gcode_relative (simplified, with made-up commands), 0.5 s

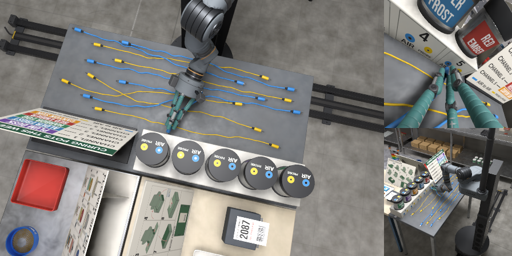R 566 -44 49, 83 -26 -50, 47 -15 87, 17. Base. Camera 773 46 1058, -20 -1 -98, -19 98 3

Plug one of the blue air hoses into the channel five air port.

G91 G1 X8.8 Y0.1 Z0.5 A0.0 B0.0 C0.0 S0.3
